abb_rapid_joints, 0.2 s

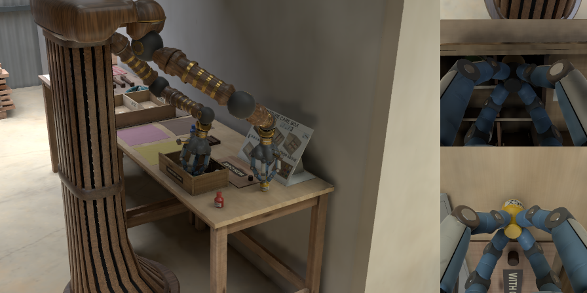R joints 63 68 -118 93 64 -65 -93, 600 -374 916, 0 0 -100, -71 71 0, 19, tips 0 -20 179, 18 -1 179, 0 19 179, -20 0 179. L joints 10 41 -98 96 56 -92 44, 332 -150 926, -27 4 -96, -67 71 22, 22, tips 0 19 180, 21 0 179, 0 -22 179, -21 0 179. Torso joints 598. Base. Camera -843 -2199 2045, 50 77 -39, 84 -54 1
T_ROB_R: MoveAbsJ [63.0,68.2,-118.5,93.4,63.8,-65.3,-93.1], vmax, fine, tool0;
T_ROB_R: g_MoveTo 18.7;
T_ROB_R: Set_thumb [0.0,-19.5,178.7];
T_ROB_R: Set_index [18.3,-0.5,178.9];
T_ROB_R: Set_middle [0.0,18.8,179.0];
T_ROB_R: Set_ring [-20.1,-0.5,179.0];
T_ROB_L: MoveAbsJ [10.4,41.1,-97.9,96.0,56.1,-91.8,43.8], vmax, fine, tool0;
T_ROB_L: g_MoveTo 22.2;
T_ROB_L: Set_thumb [0.0,19.4,179.6];
T_ROB_L: Set_index [20.7,0.4,178.8];
T_ROB_L: Set_middle [0.0,-22.4,179.2];
T_ROB_L: Set_ring [-21.2,-0.2,178.9];
Set_torso [598.4];
Set_base [0.0,0.0,0.0];

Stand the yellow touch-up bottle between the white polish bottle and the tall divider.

T_ROB_R: g_MoveTo 3.8;
T_ROB_R: Set_thumb [0.0,-11.4,174.6];
T_ROB_R: Set_index [6.4,-0.3,172.4];
T_ROB_R: Set_middle [0.0,6.7,172.9];
T_ROB_R: Set_ring [-6.9,-0.2,172.2];
T_ROB_L: MoveAbsJ [10.4,41.1,-97.9,95.9,56.1,-91.7,43.7], vmax, fine, tool0;
T_ROB_L: g_MoveTo 25.9;
T_ROB_L: Set_thumb [0.0,20.9,178.7];
T_ROB_L: Set_index [22.2,0.4,177.9];
T_ROB_L: Set_middle [0.0,-24.0,178.3];
T_ROB_L: Set_ring [-24.2,-0.2,177.9];
Set_base [0.0,-0.1,0.0];
